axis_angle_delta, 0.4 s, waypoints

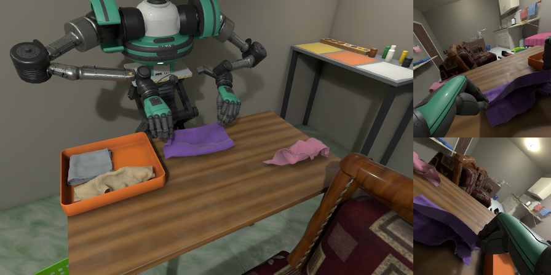R 460 -125 71, 30 4 -95, 95 0 30, 0, tips 15 39 125, 21 50 126, 3 49 126, -13 47 122, -28 49 109. L 453 81 66, 26 -38 -89, -96 0 -28, 0, tips 14 -40 126, 21 -49 125, 4 -49 127, -13 -47 122, -28 -49 109. Base. Camera 1140 -333 541, -73 38 -56, 46 89 1

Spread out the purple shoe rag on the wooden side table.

right position: -1.9 -0.2 -1.8; rotation: -0.82 -0.50 -0.27 8.2; thumb: 0.1 1.6 -0.6; index: -0.1 -0.8 -0.4; middle: 0.1 -0.5 -0.3; ring: 0.0 0.0 0.0; little: 0.0 0.0 0.0
left position: -1.8 -0.1 -2.5; rotation: 0.02 -1.00 0.00 4.4; gripper: 0.0; thumb: 0.2 -1.7 -0.6; index: -0.1 0.7 -0.3; middle: 0.1 0.5 -0.3; ring: 0.0 0.0 0.0; little: 0.0 0.0 0.0
base: 0.0 0.0 0.0
